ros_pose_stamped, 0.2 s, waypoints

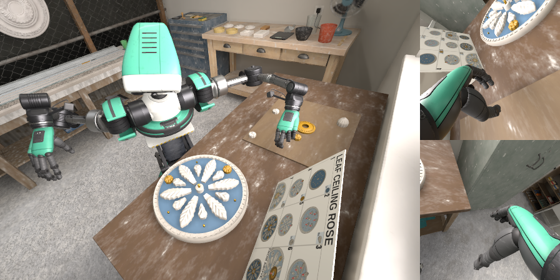R 285 -414 1021, -2 2 -100, 93 -36 -2, 96, tips 15 -12 123, 21 106 124, 4 107 126, -12 107 121, -28 104 102. L 508 397 889, 9 6 -99, -50 86 0, 46, tips 15 -17 124, 24 -77 125, 6 -78 125, -10 -40 66, -21 -39 60. Base. Camera 930 -107 1486, -68 27 -68, 45 89 -10
right_pose: {position: {x: 0.2846, y: -0.4141, z: 1.0206}, orientation: {x: -0.824, y: -0.567, z: 0.002, w: 0.011}}
right_gripper: {position: 0.0960}
right_thumb: {thumb_x: 0.0151, thumb_y: -0.0122, thumb_z: 0.1230}
right_index: {index_x: 0.0211, index_y: 0.1059, index_z: 0.1241}
right_middle: {middle_x: 0.0039, middle_y: 0.1067, middle_z: 0.1255}
right_ring: {ring_x: -0.0122, ring_y: 0.1069, ring_z: 0.1213}
right_little: {little_x: -0.0283, little_y: 0.1043, little_z: 0.1023}
left_pose: {position: {x: 0.5079, y: 0.3965, z: 0.8886}, orientation: {x: -0.260, y: 0.964, z: 0.015, w: 0.052}}
left_gripper: {position: 0.0458}
left_thumb: {thumb_x: 0.0152, thumb_y: -0.0165, thumb_z: 0.1240}
left_index: {index_x: 0.0235, index_y: -0.0769, index_z: 0.1250}
left_middle: {middle_x: 0.0059, middle_y: -0.0777, middle_z: 0.1250}
left_ring: {ring_x: -0.0099, ring_y: -0.0403, ring_z: 0.0661}
left_little: {little_x: -0.0211, little_y: -0.0388, little_z: 0.0596}
base: {forward: 0.0000, left: 0.0000, turn_left: 0.000}

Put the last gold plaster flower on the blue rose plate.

right_pose: {position: {x: 0.2847, y: -0.4143, z: 1.0205}, orientation: {x: -0.824, y: -0.567, z: 0.002, w: 0.011}}
right_thumb: {thumb_x: 0.0149, thumb_y: -0.0120, thumb_z: 0.1231}
right_index: {index_x: 0.0211, index_y: 0.1056, index_z: 0.1243}
right_middle: {middle_x: 0.0039, middle_y: 0.1065, middle_z: 0.1255}
right_ring: {ring_x: -0.0121, ring_y: 0.1067, ring_z: 0.1213}
right_little: {little_x: -0.0283, little_y: 0.1037, little_z: 0.1027}
left_pose: {position: {x: 0.4993, y: 0.4507, z: 0.8889}, orientation: {x: -0.254, y: 0.965, z: 0.021, w: 0.056}}
left_gripper: {position: 0.0459}
left_thumb: {thumb_x: 0.0153, thumb_y: -0.0163, thumb_z: 0.1240}
left_index: {index_x: 0.0235, index_y: -0.0770, index_z: 0.1250}
left_middle: {middle_x: 0.0058, middle_y: -0.0772, middle_z: 0.1249}
left_ring: {ring_x: -0.0099, ring_y: -0.0405, ring_z: 0.0656}
left_little: {little_x: -0.0208, little_y: -0.0388, little_z: 0.0596}
